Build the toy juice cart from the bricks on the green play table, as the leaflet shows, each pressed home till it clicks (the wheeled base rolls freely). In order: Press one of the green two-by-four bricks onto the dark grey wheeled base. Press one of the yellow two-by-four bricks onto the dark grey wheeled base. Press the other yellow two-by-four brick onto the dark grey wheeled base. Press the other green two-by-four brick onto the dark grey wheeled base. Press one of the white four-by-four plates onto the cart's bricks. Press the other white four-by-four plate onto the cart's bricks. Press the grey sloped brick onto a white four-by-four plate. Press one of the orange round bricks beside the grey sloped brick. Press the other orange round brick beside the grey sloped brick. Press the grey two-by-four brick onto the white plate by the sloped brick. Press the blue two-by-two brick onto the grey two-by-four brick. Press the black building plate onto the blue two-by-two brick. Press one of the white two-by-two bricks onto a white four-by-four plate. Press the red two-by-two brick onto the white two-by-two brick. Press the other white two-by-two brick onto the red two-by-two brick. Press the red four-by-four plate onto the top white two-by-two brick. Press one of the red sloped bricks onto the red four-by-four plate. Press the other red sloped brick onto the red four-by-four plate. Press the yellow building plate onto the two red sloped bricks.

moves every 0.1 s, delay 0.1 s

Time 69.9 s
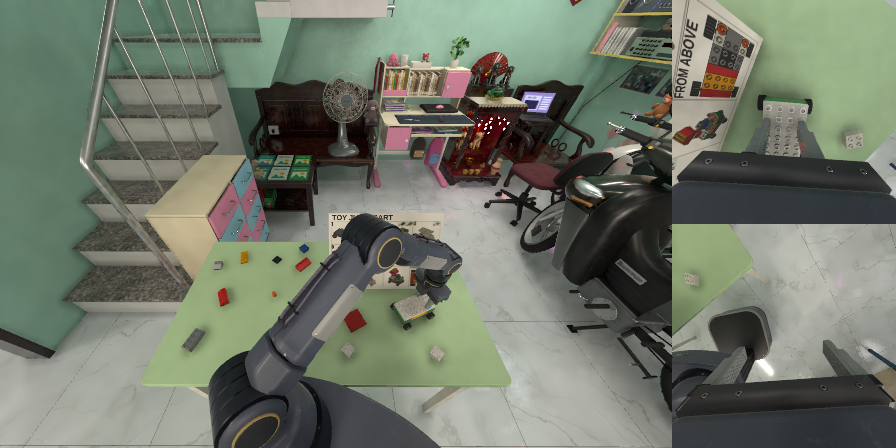C542 R625627244500600501587501450110e566541199 L574682350501600500538500408038e515579323

hold
hold
hold
hold
hold
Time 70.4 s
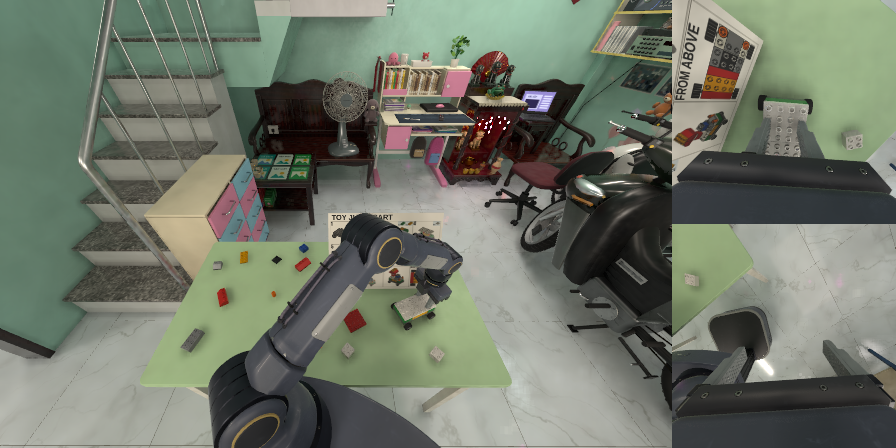C542 R625627244500600501587501450110e566541199 L575682350502600501538500408038e515579323

hold
L494492500500499501508
L488485502499498501500
L471482507500495501500
L452488511500492500500
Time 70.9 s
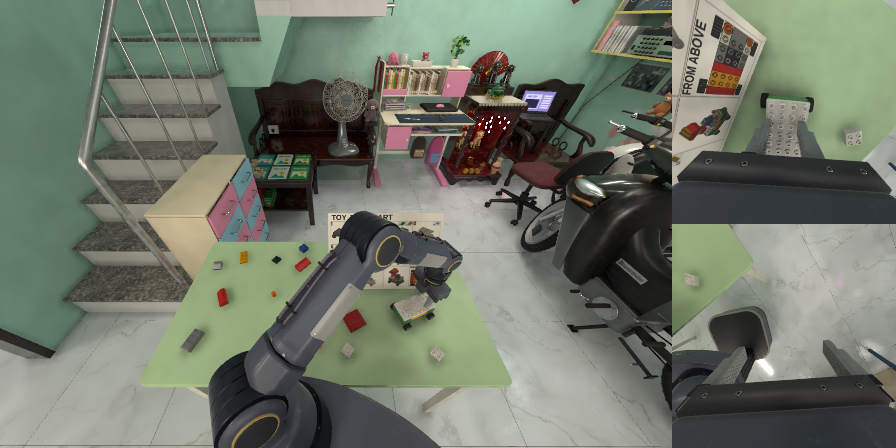C542 R625627243500600501587501450110e566541199 L571678351501600500540500408038e511574323

L441493513500490500500
L437496514500489500500
L437497514500488500500
L436498515500488500500
L437500514499489500500
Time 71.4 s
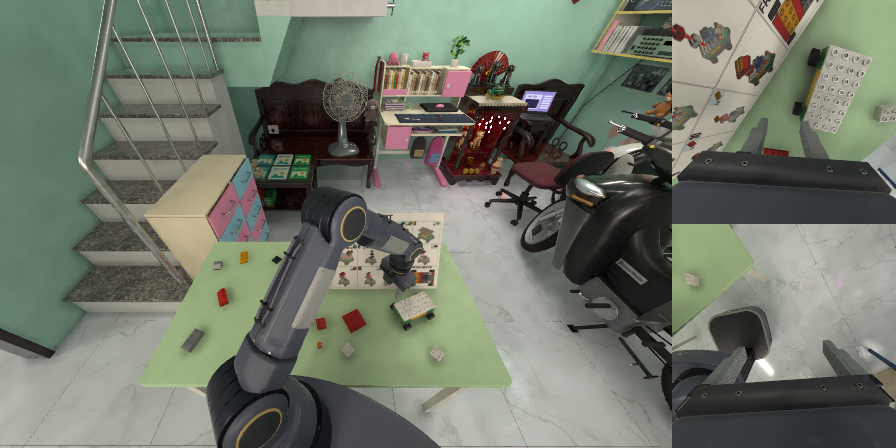C542 R625627243500600501587501451110e566541199 L538676359501600501559500419046e493562326

L436501514499489501500
L438501514500489501500
L437501515500489500500
L437501514500489500500
L437501514500489500500
